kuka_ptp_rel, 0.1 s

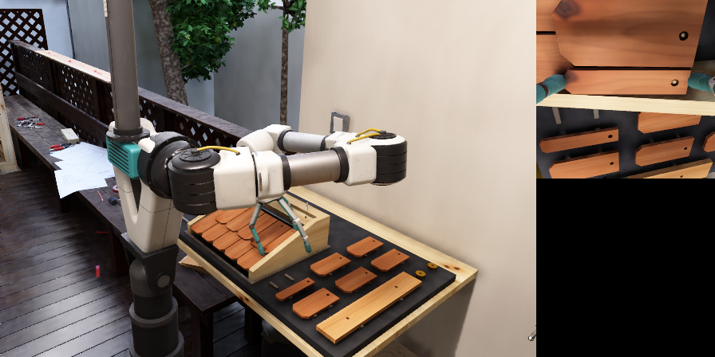R joints 96 30 -99 127 -102 99 -53, 370 -103 114, 23 -26 -94, 82 -47 33, 148, tips 0 -76 200, 68 39 200, -75 43 199. Torso joints 411. Base. Camera -375 -882 764, 60 70 -39, 77 -64 3

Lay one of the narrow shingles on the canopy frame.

GRIP(160.0)
